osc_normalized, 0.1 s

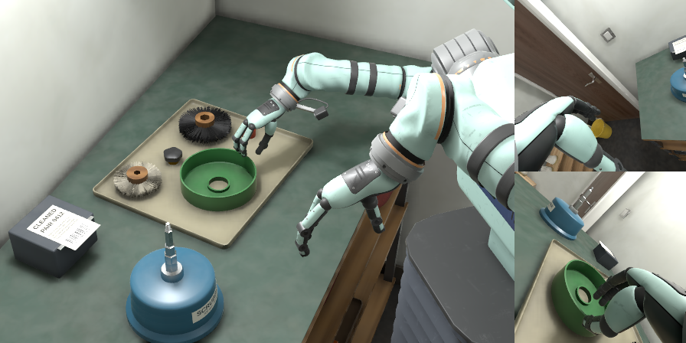R 325 -501 70, 29 7 -95, 93 21 30, 26, tips 13 20 104, 18 59 105, 4 59 105. L 407 135 445, 0 0 -100, -100 0 0, 81, tips 13 10 103, 18 -89 104, 3 -90 105. Base. Camera 721 784 1147, -23 -73 -64, -95 30 0

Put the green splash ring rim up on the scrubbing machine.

[0.004, 0.000, -0.025, 0.000, 0.000, 0.000, 0.36, 0.000, 0.000, 0.000, 0.000, 0.000, 0.000, 0.000, 0.000, 0.000, 0.000, 0.000, 0.000, 0.000, 0.000, 0.000, -1.00, 0.000, 0.000, 0.000, 0.000, 0.000, 0.000, 0.000, 0.000, 0.000, 0.000, 0.000, 0.000]
